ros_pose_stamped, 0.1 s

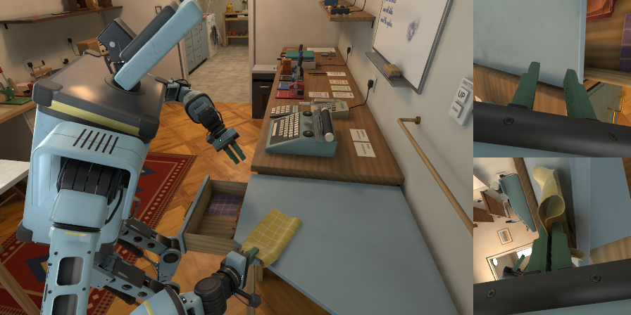R 413 -215 774, 65 71 -26, -17 -20 -97, 2. L 430 171 858, 52 -43 -74, -57 47 -67, 30. Base. Camera 312 -733 1459, 10 83 -55, 99 -14 -4
right_pose: {position: {x: 0.4131, y: -0.2149, z: 0.7740}, orientation: {x: -0.742, y: 0.283, z: -0.222, w: 0.566}}
right_gripper: {position: 0.0023}
left_pose: {position: {x: 0.4295, y: 0.1710, z: 0.8578}, orientation: {x: -0.398, y: 0.844, z: -0.327, w: 0.151}}
left_gripper: {position: 0.0305}
base: {forward: 0.0000, left: 0.0000, turn_left: 0.000}

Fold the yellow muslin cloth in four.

right_pose: {position: {x: 0.4163, y: -0.2096, z: 0.7861}, orientation: {x: -0.768, y: 0.292, z: -0.209, w: 0.530}}
right_gripper: {position: 0.0019}
left_pose: {position: {x: 0.4296, y: 0.1712, z: 0.8580}, orientation: {x: -0.398, y: 0.844, z: -0.327, w: 0.151}}
